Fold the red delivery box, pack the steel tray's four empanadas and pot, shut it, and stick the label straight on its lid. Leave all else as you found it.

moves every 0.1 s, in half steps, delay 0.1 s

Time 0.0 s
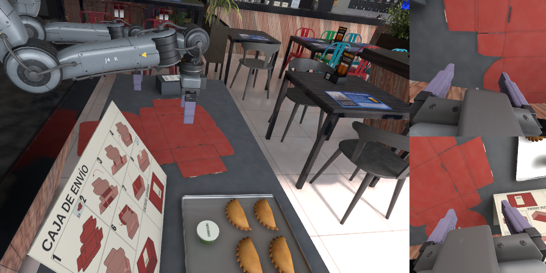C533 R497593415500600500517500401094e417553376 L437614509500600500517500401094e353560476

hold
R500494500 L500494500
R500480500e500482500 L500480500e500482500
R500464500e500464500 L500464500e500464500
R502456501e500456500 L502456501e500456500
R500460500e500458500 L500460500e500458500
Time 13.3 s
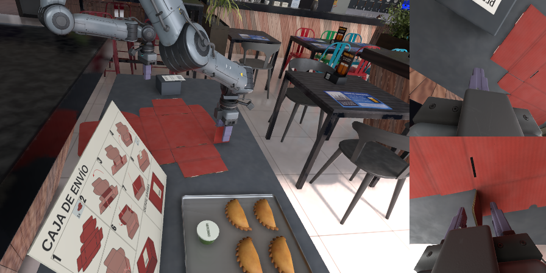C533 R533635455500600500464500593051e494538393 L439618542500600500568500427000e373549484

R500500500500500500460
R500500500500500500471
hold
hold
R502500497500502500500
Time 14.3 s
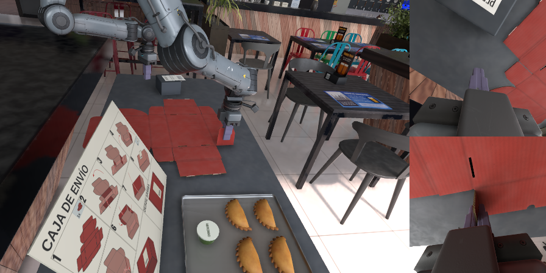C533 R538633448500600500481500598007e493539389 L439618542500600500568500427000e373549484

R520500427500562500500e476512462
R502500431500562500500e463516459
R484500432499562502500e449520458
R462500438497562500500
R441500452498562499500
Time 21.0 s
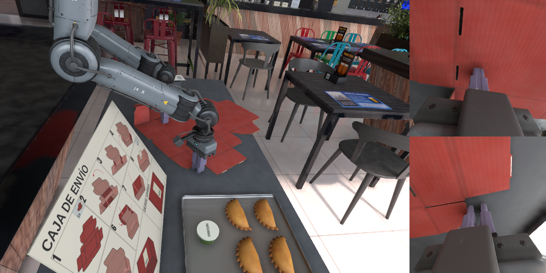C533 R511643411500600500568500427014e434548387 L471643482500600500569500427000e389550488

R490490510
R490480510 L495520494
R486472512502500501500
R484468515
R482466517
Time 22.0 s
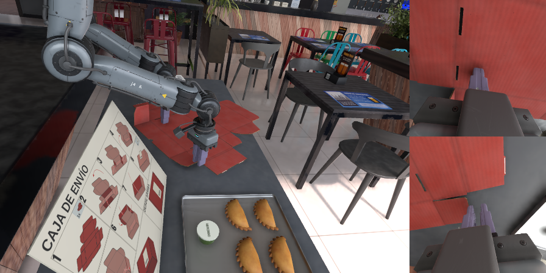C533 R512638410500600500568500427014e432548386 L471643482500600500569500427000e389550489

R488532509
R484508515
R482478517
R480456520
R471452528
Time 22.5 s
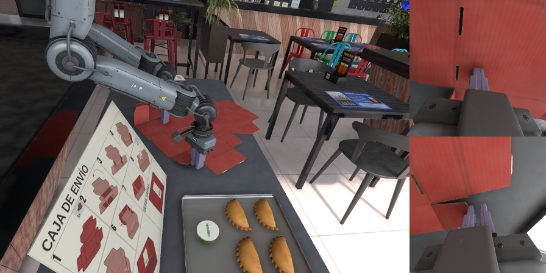C533 R510639412501600499568499427013e431548387 L471643482500600500569500427000e389550489

R465456533
R459462541
R451470548
R446482554
R451490548
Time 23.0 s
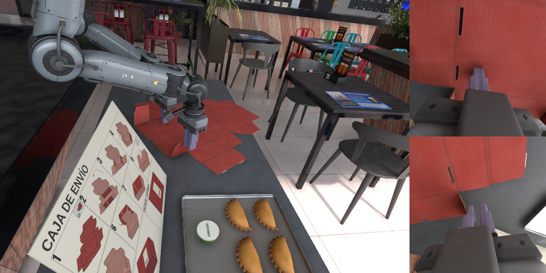C533 R501628422500600500568500427014e426546380 L471643482500600500569500427000e389550489

R455506546
R457522543
R463534535
R473544525
R485554514
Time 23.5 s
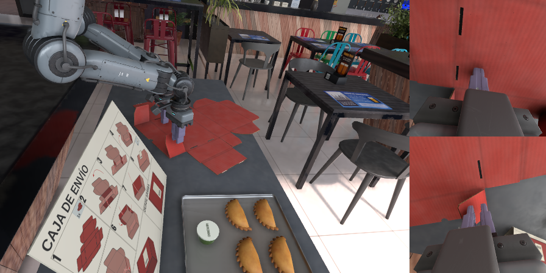C533 R490632434500600500568500427014e427546378 L471643482500600500569500427000e389550489

R492554504
R497538498
R500520497
R501514496
R501506496 L494516495
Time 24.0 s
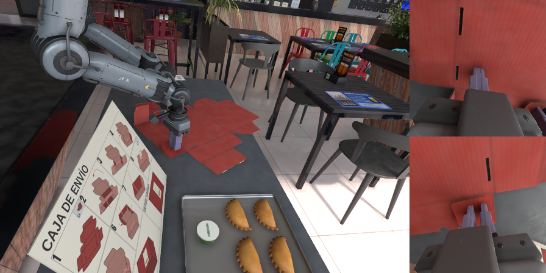C533 R488641436500600500568501427015e427547383 L471643482500600500569500427000e389550489

R501480496 L498506496
R505452494 L506492499
R520436487 L519470512
R536438482 L532452527
R557454481 L537450533
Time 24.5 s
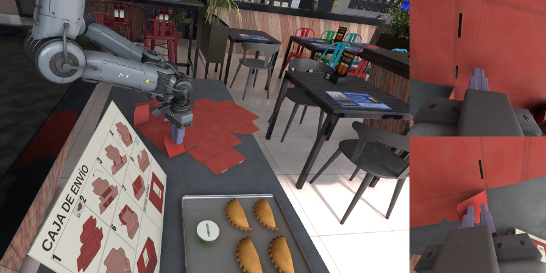C533 R491631433500600500568500427014e427547379 L474638484500600500569500427000e390550489

R572474487 L528460539
R588490514 L510482560
R595504540 L494502581
R601514546 L488510592
R601520539 L488512589
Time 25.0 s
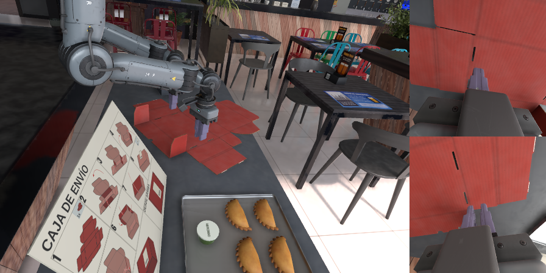C533 R514627437500600500568500427014e439549386 L477632500500600500569500427000e392550492

R601524532 L490512586
R601526532 L489512587
R602528535 L489512587
R597530531 L491516584
R581532522 L501522568
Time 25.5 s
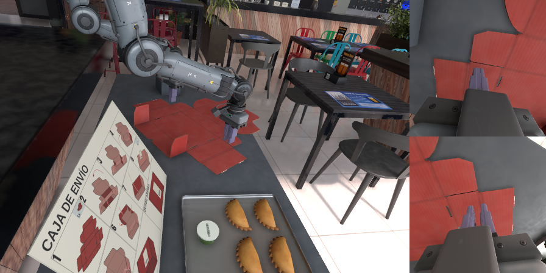C533 R542634447500600500568500427014e465547404 L474636525500600500569500427000e393549498

R569536515 L508528552
R551532509 L508526536
R526516505 L504514521
hold
hold
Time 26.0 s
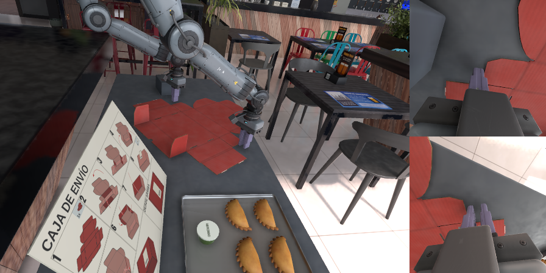C533 R555641450500600500568500427014e489536414 L476641536500600500569500427000e400547505

hold
R500506500 L503506502
R496512499 L500512503500502500500
R493514502 L501514498
R492510507500502500500 L505512494
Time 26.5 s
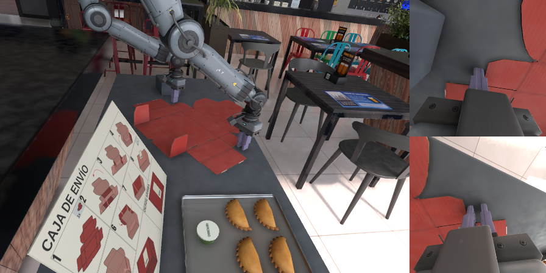C533 R554643450500600500568500427014e490536415 L476643536500600500568500427000e401547505

R490506510 L510506490
R490502510 L512502487
R492492507 L514494485
R494482505 L508482489
R490474510 L510472487
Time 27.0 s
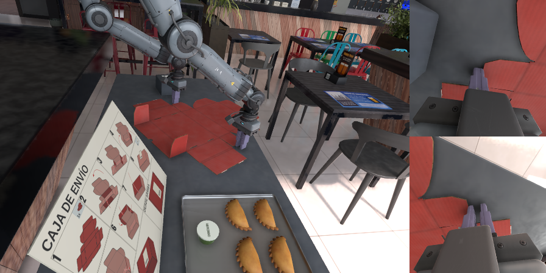C533 R553642451500600499567499426013e488536415 L477642534499600500568501427000e402547505

R486470515 L512468487
R484466518 L515466484
R485470516 L515466484
R502490497 L498486503
R521512476 L477512523
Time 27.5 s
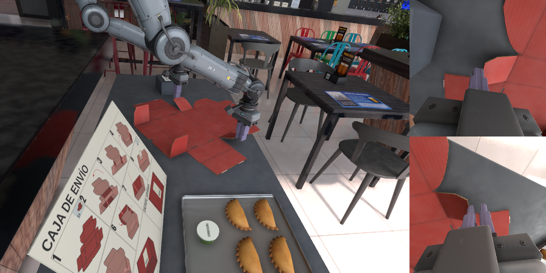C533 R552634453501600499568499426014e481541413 L479634532499600501568501427000e400547503

R524534475 L475536523
R512548491 L490548510
R494536508 L509536494
R484512518 L518514483
R481486518 L517484481
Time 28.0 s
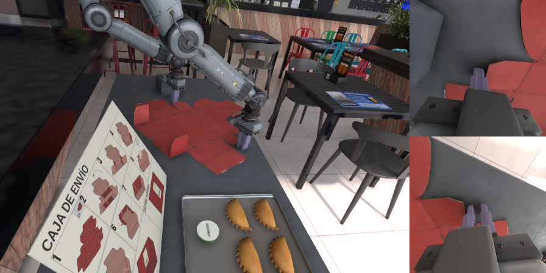C533 R554642451500600500568500426014e489536415 L477643535500600500568500427000e401547505

R482462517 L515460481
R472452527 L522450474
R466454535 L529452465
R461460541 L537458458
R455468546 L542466451
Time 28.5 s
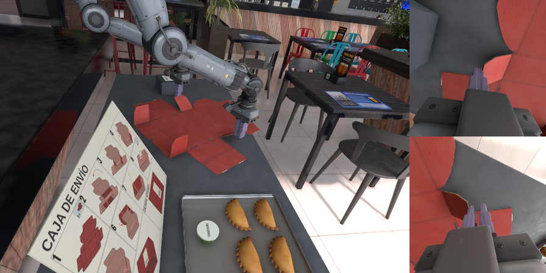C533 R549631456501600499568499426012e479541413 L481631530499600501568501427000e401547502

R447482553 L550480445
R452488549 L546488447
R452504549 L546502449
R457518547 L542518454
R463532539 L535532461
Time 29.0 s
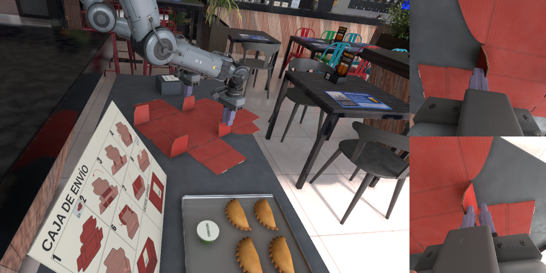C533 R537628469500600500568500426014e471543416 L494628516500600500568500427000e408546499

R473542529 L527542471
R484552518 L516552482
R494556508 L506554492
R499542502 L500540497
R498522499 L500524500
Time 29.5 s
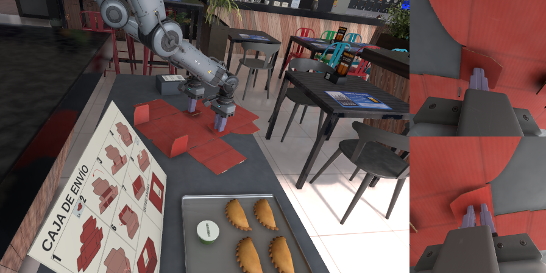C533 R531641475500600500568500426015e474539423 L499641510500600500568500427000e421540498

R497514498 L498514499
R497510498 L498510499
R497486498 L498488499
R499458494 L494458501
R512436484 L485436514
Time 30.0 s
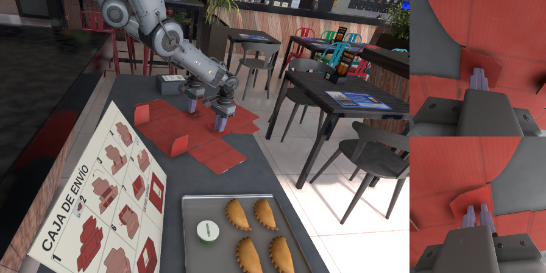C533 R531639475500600500568500426014e475539423 L499639510500600500568500427000e422540498

R528434466 L469434531
R544454435 L440454550
R548478413 L416480557
R531494436 L438496538
R511498478 L479498514
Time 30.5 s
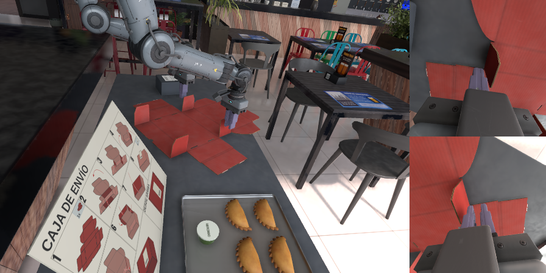C533 R541627460500600500568500426014e471544412 L485627521500600500568500427000e402547498

L501496506
hold
hold
hold
R465500461500470500486 L469504481500530500540
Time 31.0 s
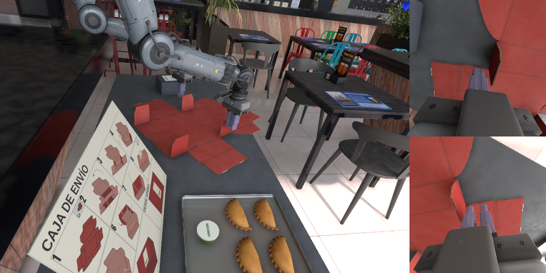C533 R541627460500600500568500426014e471544411 L484627521500600500568500427000e400548498

R426502419500442500500 L436506462500562500540
R403510396499434502500 L416512449502572501540e420510502
R409504405500430500500 L433510449500574500540e433504509
R414502415500428500500 L477508445500574500540
R409506411500428500500 L514514428500572500540
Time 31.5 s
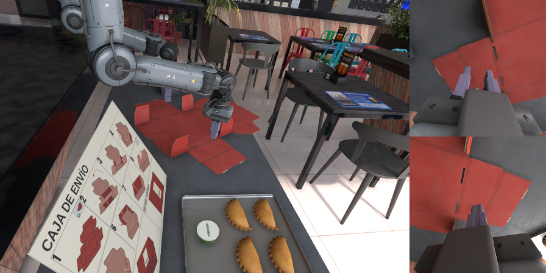C533 R521627439500600500596500472000e452550391 L469629510500600501516501401038e384550498

R408508410500428500500 L544518415500570500540
R408508413499428502500 L560518415497570500529
R406508416499428502500 L567518412497570500500
R408512425500430500500 L564520413500568500500
R407528474502434501500 L554536423500560500500
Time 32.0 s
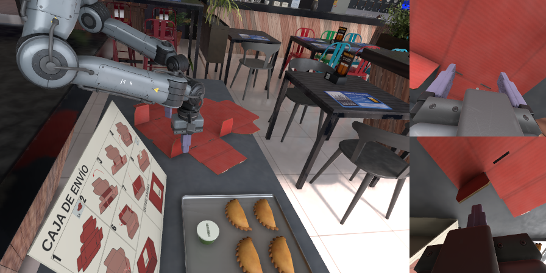C533 R496629415501600499592500540000e429545367 L483634487500600500450500413088e399548502

R413540522502444501500e529484439 L545548441500548500500
R450540532500468500500e534498475 L526538472500528500500
R490530520e524508505 L508522493
R506518512 L496516499
R512506511 L492514501
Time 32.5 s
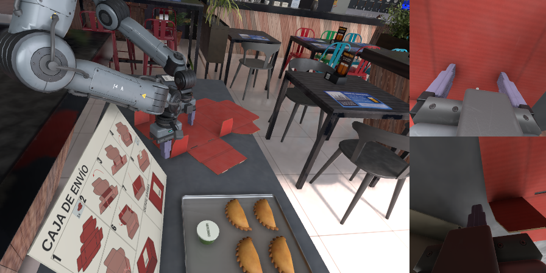C533 R482638417501600500573500568000e433541353 L490643477500600501426500432088e418542499

R511494508 L489520502
R511482508 L486524502
R511470508
R513464510
R516458515
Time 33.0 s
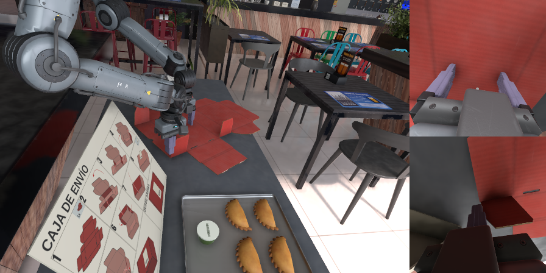C533 R485634420501600500573500568000e434542356 L490643477500600500426500432088e417542499

R523452523
R535452534500500500500
R546456542 L486524502
R554468551
R557484554
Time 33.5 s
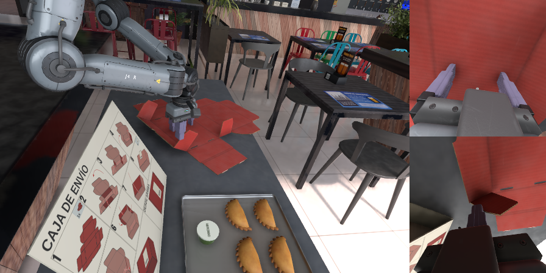C533 R494622428500600499573501568000e433545365 L490643477500600500426500432088e417542499

R556500552
R554512548
R543520540
R531522529
R515516514
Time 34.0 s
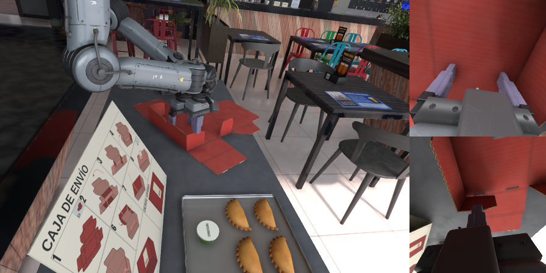C533 R507624441500600500573500568000e445549378 L490643477500600500426500432088e417542499

R506500505
R518466519502500497500
R538436539504500495500
R562452560508500493500
R582484577510500490500
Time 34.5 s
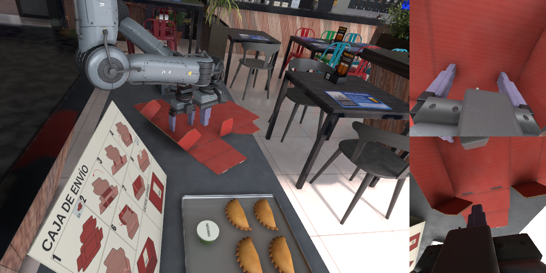C533 R515616448502600502573497568000e449550384 L490643477500600500426500432088e417542499

R590500583510500490500
R591502582511500488500
R590506583512500487500
R588514582514500485500e576474552
R580534573514500485500e567470554
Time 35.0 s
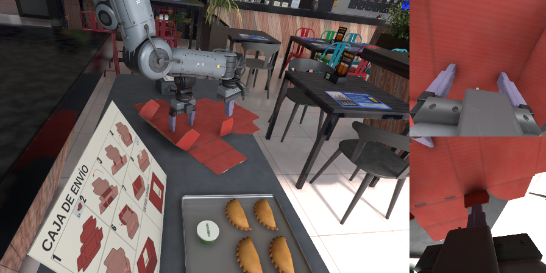C533 R540617471513598512572482567000e471547398 L490643477500600500426500432088e417542499

R565556560512500487500e562466554
R537574533
R510588510
R495578496
R495540496
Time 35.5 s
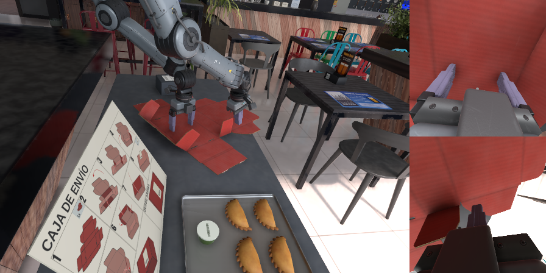C533 R552635482519596519571473566000e487537414 L490643477500600500426500432088e417542499

hold
hold
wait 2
R497502498
R495502496
R494504495
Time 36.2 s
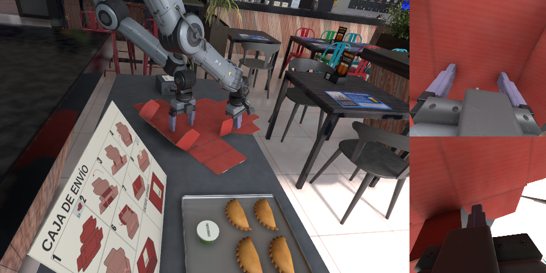C533 R552638482520596519571473565000e488536417 L490643477500600500426500432088e417542499

hold
R498500499
hold
hold
R495502496
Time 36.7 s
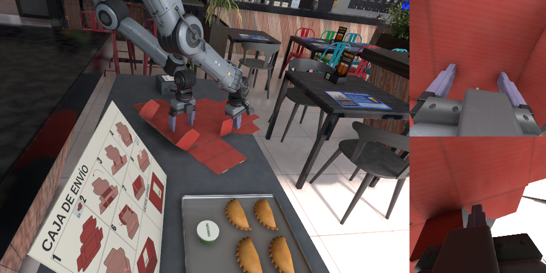C533 R551638482520596519571473565000e488536416 L490643477500600500426500432088e417542499

R490504493
R486496489
R485484486
R484474485
R482466484
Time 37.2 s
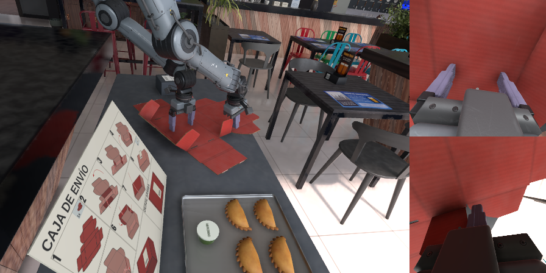C533 R549636480520596519570473566000e485539411 L490643477500600500426500432088e417542499

R474462478
R469460469
R463462467
R462466464
R459474461e453516459
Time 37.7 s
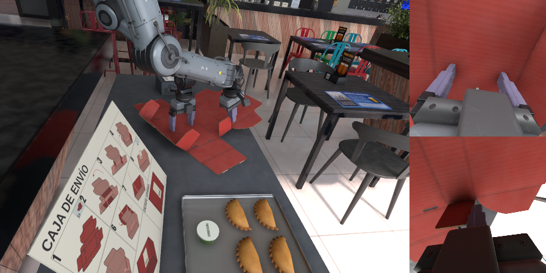C533 R543625474520596519570472565000e475546398 L490643477500600500426500432088e417542499

R454482458e452514461
R451494458496500502500e457510460
R453504457
R454514458
R457522460
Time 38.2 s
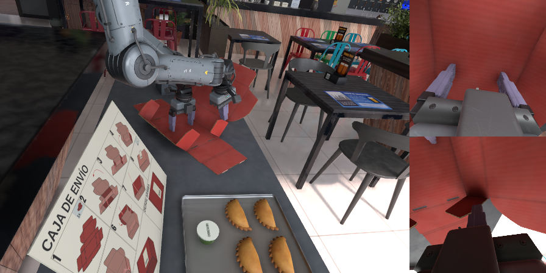C533 R531620463521596518570472566000e462549384 L490643477500600500426500432088e417542499

R461528465 L489520502
R467532470498500503500 L492516501
R479524481 L494502501
R492514494 L497490500
L500488500
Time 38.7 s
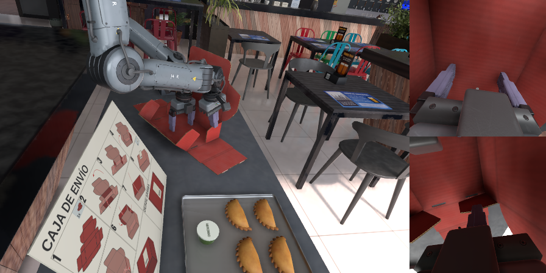C533 R523624456519597517571474566000e458549378 L490642477500600500426500432088e417542499

L502492501
hold
hold
L492448507498500499472
L479396517
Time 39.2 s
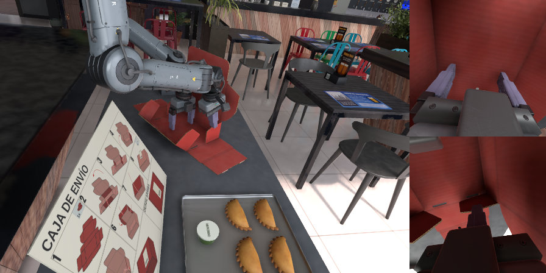C533 R523624456519597517571474566000e458549379 L490641477500600500427500432088e416542499

L451392525
L426412522
L397444520
L381476518
L391512515
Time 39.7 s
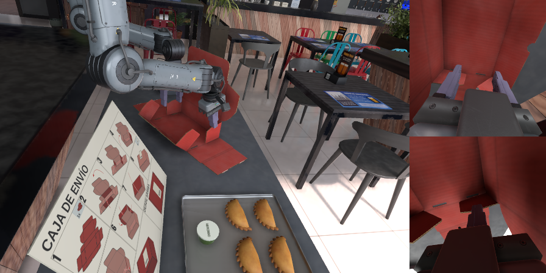C533 R523624456519597517571474566000e458549379 L474616481501600499427500432060e391550496

L418538515502498501500
L471530525
L517510533
L539502535
L539508535
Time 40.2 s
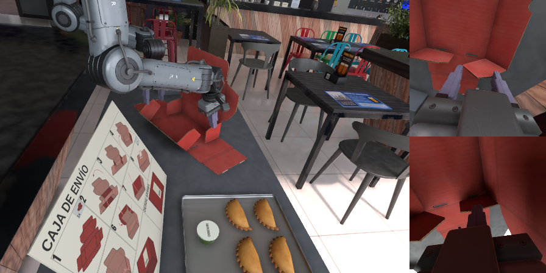C533 R523625456519597517571474566000e458549379 L461621488501600500427500431060e379550500

L535512534
L533516533
L528520529
L522520524
L512516514
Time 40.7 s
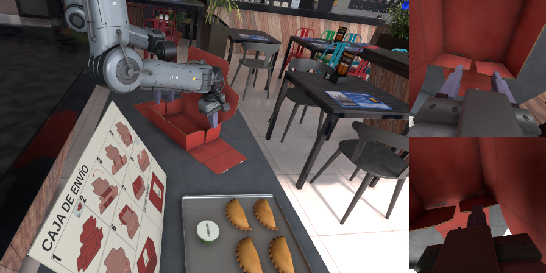C533 R523625456519597517571474566000e458549379 L469624496500600500427500431060e387549504

L504512505
hold
hold
R510484460494518511540
R518466421489538522540
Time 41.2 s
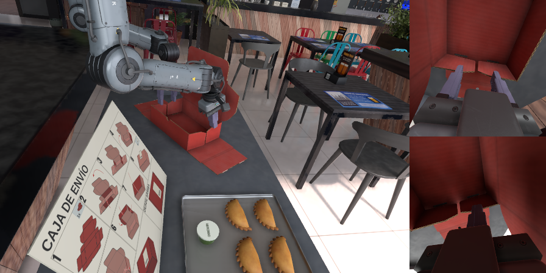C533 R523625456519597517571474566000e458549379 L471625498500600500427500431059e389549505

R531478413490556520540 L498512499
R543502420494572518540
R551512423495578516540
R548516426495580514540
R551522426496580512540
